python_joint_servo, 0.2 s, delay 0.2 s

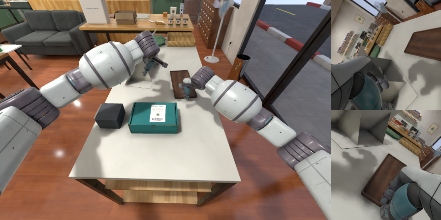R joints 77 34 -52 94 31 -70 41, 856 -136 824, 6 1 -100, 99 9 6, 0, tips 22 48 153, 30 67 154, 5 68 154. L joints 98 29 -67 90 26 -81 31, 914 108 973, 22 39 -89, -95 27 -12, 38, tips 21 -29 153, 30 -87 155, 6 -87 154. Torso joints 421. Base. Head 0 47. Camera 221 0 1373, 68 0 -73, 0 -100 0
right.servo_j([1.347, 0.596, -0.909, 1.639, 0.543, -1.223, 0.724])
right.gripper.move(0.000)
right.move_thumb(0.022, 0.048, 0.153)
right.move_index(0.030, 0.067, 0.154)
right.move_middle(0.005, 0.068, 0.154)
left.servo_j([1.710, 0.500, -1.164, 1.576, 0.460, -1.417, 0.541])
left.gripper.move(0.038)
left.move_thumb(0.021, -0.029, 0.153)
left.move_index(0.030, -0.087, 0.155)
left.move_middle(0.006, -0.087, 0.154)
torso.move(0.421)
base.move(0.000, 0.000, 0.000)
head.move(-0.002, 0.822)

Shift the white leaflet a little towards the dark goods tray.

right.servo_j([1.421, 0.488, -0.930, 1.453, 0.525, -1.188, 0.692])
right.move_thumb(0.026, 0.074, 0.142)
right.move_index(0.029, 0.050, 0.147)
right.move_middle(0.006, 0.061, 0.150)
left.servo_j([1.634, 0.709, -1.071, 1.897, 0.554, -1.394, 0.601])
left.gripper.move(0.039)
left.move_thumb(0.021, -0.028, 0.153)
left.move_index(0.030, -0.088, 0.155)
left.move_middle(0.006, -0.088, 0.154)
torso.move(0.420)
head.move(-0.004, 0.821)
